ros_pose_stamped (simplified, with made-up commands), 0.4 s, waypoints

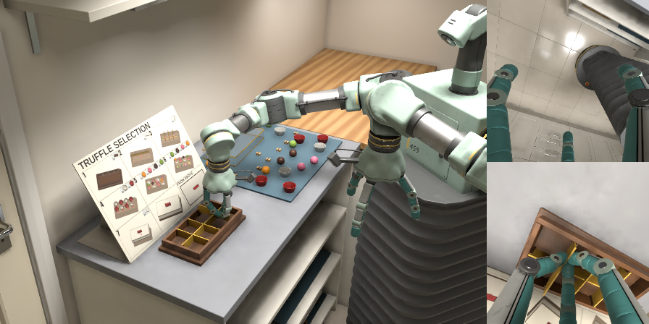R 570 -262 903, -2 0 -100, 80 60 -2, 0, tips 0 -9 147, 6 4 146, -6 4 146. L 410 193 1158, 0 0 -100, 0 -100 0, 142, tips 0 82 147, 71 -41 147, -71 -41 147. Base. Camera 1008 903 1786, -35 -79 -50, -92 40 0
right_pose: {position: {x: 0.5705, y: -0.2618, z: 0.9025}, orientation: {x: -0.448, y: -0.894, z: 0.007, w: 0.010}}
right_gripper: {position: 0.0000}
right_thumb: {thumb_x: 0.0000, thumb_y: -0.0086, thumb_z: 0.1467}
right_index: {index_x: 0.0062, index_y: 0.0037, index_z: 0.1461}
right_middle: {middle_x: -0.0058, middle_y: 0.0038, middle_z: 0.1457}
left_pose: {position: {x: 0.4097, y: 0.1934, z: 1.1578}, orientation: {x: 1.000, y: 0.000, z: -0.001, w: 0.000}}
left_gripper: {position: 0.1421}
left_thumb: {thumb_x: 0.0000, thumb_y: 0.0820, thumb_z: 0.1466}
left_index: {index_x: 0.0711, index_y: -0.0411, index_z: 0.1465}
left_middle: {middle_x: -0.0711, middle_y: -0.0410, middle_z: 0.1465}
base: {forward: 0.0000, left: 0.0000, turn_left: 0.000}

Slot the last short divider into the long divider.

right_pose: {position: {x: 0.5703, y: -0.2623, z: 0.8968}, orientation: {x: -0.448, y: -0.894, z: 0.007, w: 0.010}}
right_gripper: {position: 0.0100}
right_thumb: {thumb_x: -0.0010, thumb_y: 0.0124, thumb_z: 0.1338}
right_index: {index_x: -0.0060, index_y: -0.0123, index_z: 0.1350}
right_middle: {middle_x: 0.0063, middle_y: -0.0121, middle_z: 0.1347}
left_pose: {position: {x: 0.4093, y: 0.1935, z: 1.1579}, orientation: {x: 1.000, y: 0.000, z: 0.000, w: 0.000}}
base: {forward: 0.0001, left: 0.0001, turn_left: 0.000}
